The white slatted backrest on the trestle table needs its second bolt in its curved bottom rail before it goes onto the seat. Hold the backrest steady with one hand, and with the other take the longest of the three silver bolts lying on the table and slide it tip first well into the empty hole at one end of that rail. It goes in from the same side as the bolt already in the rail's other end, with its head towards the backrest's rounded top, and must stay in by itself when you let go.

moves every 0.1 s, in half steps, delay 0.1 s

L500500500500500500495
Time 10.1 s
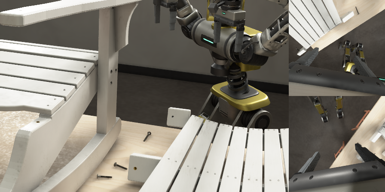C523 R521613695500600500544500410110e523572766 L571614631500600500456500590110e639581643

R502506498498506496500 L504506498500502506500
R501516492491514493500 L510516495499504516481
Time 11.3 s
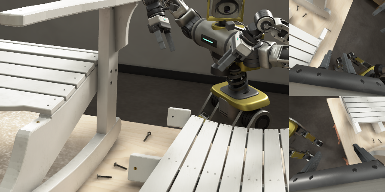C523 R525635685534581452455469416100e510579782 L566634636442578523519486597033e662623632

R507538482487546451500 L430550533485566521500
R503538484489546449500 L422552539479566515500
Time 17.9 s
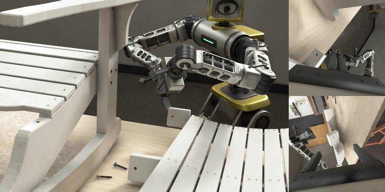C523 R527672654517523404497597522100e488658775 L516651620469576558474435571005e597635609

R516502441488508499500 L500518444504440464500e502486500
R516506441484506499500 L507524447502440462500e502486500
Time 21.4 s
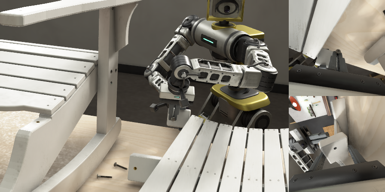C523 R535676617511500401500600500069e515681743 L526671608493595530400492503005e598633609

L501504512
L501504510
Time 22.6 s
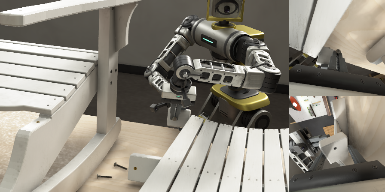C523 R536676617511500401500600500069e516681743 L528672611492595530400491502005e601633609

L500502502500508496500
hold
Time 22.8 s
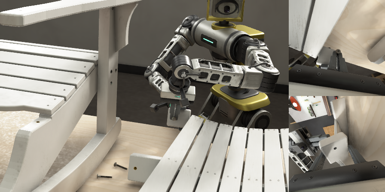C523 R536676617511500401500600500069e516681743 L527672611494595530400492506005e600633609

L502500500
hold
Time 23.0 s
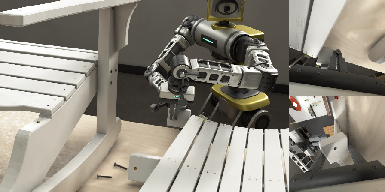C523 R536676617511500401500600500069e516681743 L527672611496595530401493507005e599633609

L502500500500504498500
L498500502498510496500
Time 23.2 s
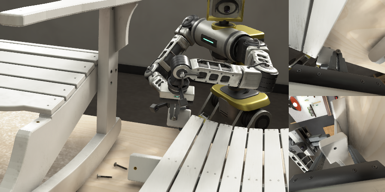C523 R536676617511500401500600500069e516681743 L527672611496595530401493507005e599633609

L496500504498518494500e476490504
L495502508497522492500
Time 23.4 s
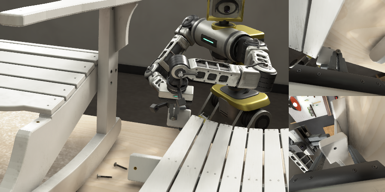C523 R536676617511500401500600500069e516681743 L527672612498596529401495512005e598633609

L495504512499522492500
L497504514500518494500
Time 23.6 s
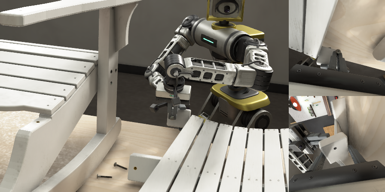C523 R536676617511500401500600500069e516681743 L526672613504596529402498521005e595632609

L499504514498512498500
L501506514
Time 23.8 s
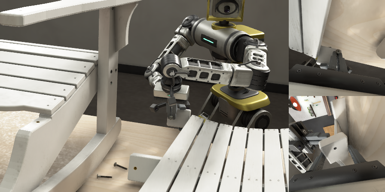C523 R536676617511500401500600500069e516681743 L526673614507596528404500526005e593632610

L503506512500500500500
L503504510
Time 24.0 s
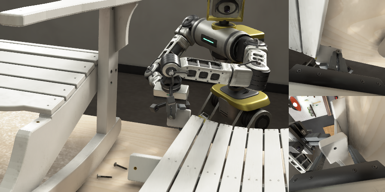C523 R536676617511500401500600500069e516681743 L526673616508596527404500528005e593632610

hold
hold
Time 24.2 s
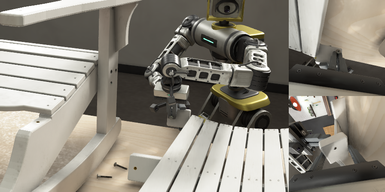C523 R536676617511500401500600500069e516681743 L527674617508596528404500527005e593632610

L500500500
hold
hold
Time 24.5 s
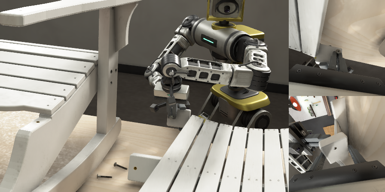C523 R536676617511500401500600500069e516681743 L527674617508596528404500527005e593632610

L500500500500500500517
hold
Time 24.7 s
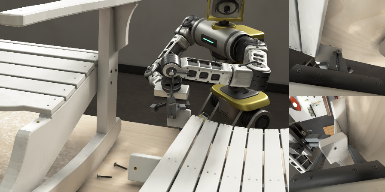C523 R536676617511500401500600500069e516681743 L527674617508596528404500527005e593632610

hold
hold
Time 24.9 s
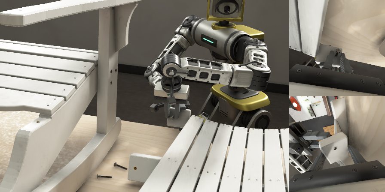C523 R536676617511500401500600500069e516681743 L527674617507596528404500527022e593632610

L500492498
L500476494
L505454486500500500511
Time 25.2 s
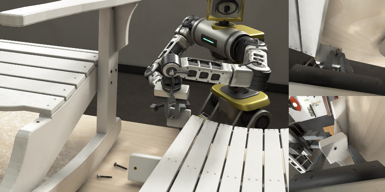C523 R536676617511500401500600500069e516681743 L527673617508596528404500527022e593632610

L517434479
R500502500500500500529 L529426476500500500524e516462501
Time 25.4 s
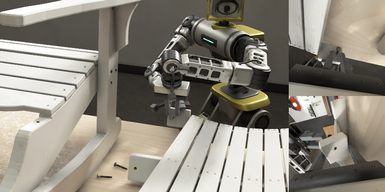C523 R536676617511500401500600500069e516681743 L527668615508596528404500527023e593631610

L540426475e524452500
L543440479500500500507e528456500
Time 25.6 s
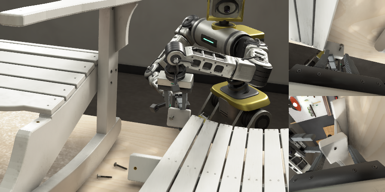C523 R536676617511500401500600500075e516681743 L530660613507596528404500527047e594627610

L535460486e524468500
R501498508 L522480493e516480501
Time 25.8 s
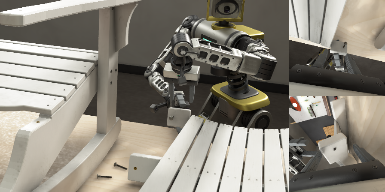C523 R535676617511500401500600500098e516681743 L535653610507596528404499527054e598622610

R497498520 L508492495
R495500540
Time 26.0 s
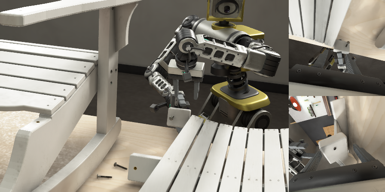C523 R536676618511500401500600500098e515681743 L537651609507596528404500527054e600620610

R494502559
R493500571
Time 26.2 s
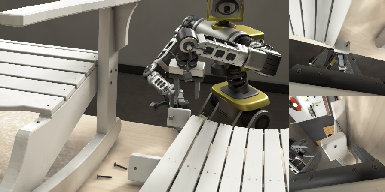C523 R535676622511500401500600500098e513682747 L537650609507596528404499527054e600620610

R493500573
R494500561
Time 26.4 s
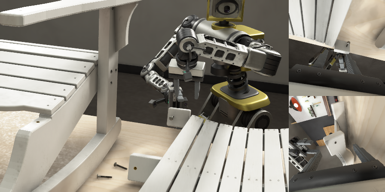C523 R534676630511500401500600500098e511684754 L537651609507596528404500527054e600620610

R495500542
R498500524
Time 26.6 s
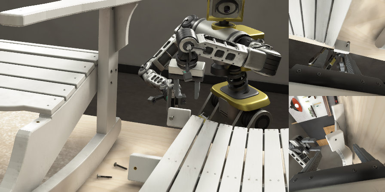C523 R533676637511500401500600500098e508685760 L537651609507596528404500527054e600620610

hold
hold
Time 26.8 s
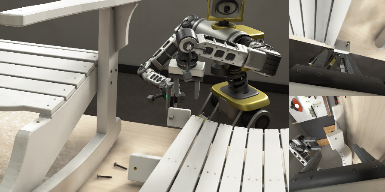C523 R533676640511500401500600500098e508685763 L537651609507596528404500527054e600620610

hold
R500500500
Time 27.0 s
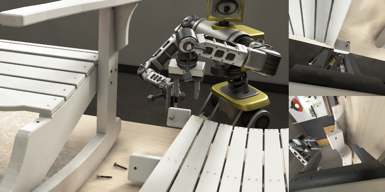C523 R533676640511500401500600500098e507686763 L537651609507596528404500527054e600620610

hold
hold
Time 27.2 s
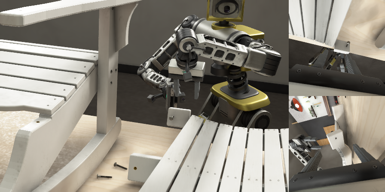C523 R533676640511500401500600500098e508686763 L537651609507596528404500527054e600620610

hold
hold
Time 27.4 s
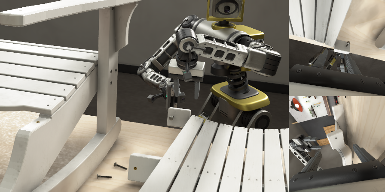C523 R533676640511500401500600500098e507686763 L537651609507596528404500527054e600620610

hold
hold
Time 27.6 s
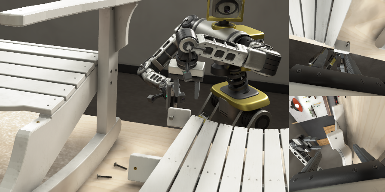C523 R533676640511500401500600500098e507686763 L537651609507596528404500527054e600620610

done
